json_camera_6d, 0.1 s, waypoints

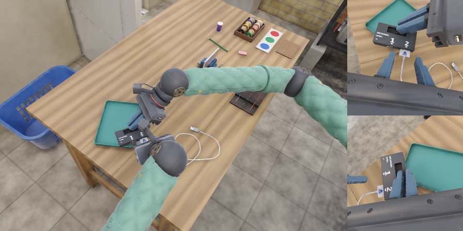R -137 32 836, -67 63 40, -42 -76 49, 6. L -83 84 787, -34 -9 93, 90 -31 30, 42. Camera 1614, 8 -57 -82
{"right": {"position": [-0.137, 0.032, 0.836], "rotation": [-0.612, -0.164, -0.773, -0.419, -0.762, 0.494], "gripper": 0.006}, "left": {"position": [-0.083, 0.084, 0.787], "rotation": [-0.262, -0.947, -0.187, 0.901, -0.309, 0.303], "gripper": 0.042}}

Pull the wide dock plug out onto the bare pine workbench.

{"right": {"position": [-0.137, 0.032, 0.836], "rotation": [-0.612, -0.165, -0.773, -0.419, -0.761, 0.495], "gripper": 0.000}, "left": {"position": [-0.089, 0.085, 0.804], "rotation": [-0.262, -0.947, -0.186, 0.901, -0.309, 0.303], "gripper": 0.042}}
